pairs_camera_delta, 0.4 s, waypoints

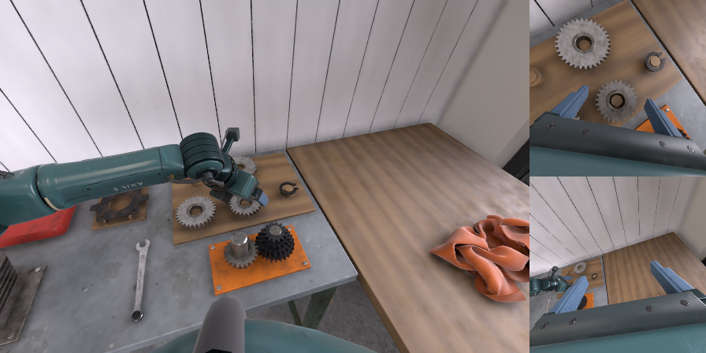R 339 -133 242, -20 -15 97, 98 -11 19, 110. L -49 39 573, 25 34 91, 87 34 -36, 99. Base. Head -8 43. Camera 476, 0 -73 -68

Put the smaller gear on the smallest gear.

R: position x=+0 y=+0 z=+0 | L: position x=+2 y=+28 z=+25 rotation rx=+0.0 ry=-1.1 rz=-0.3 | base forward=+0 left=+0 turn_left=+0.0
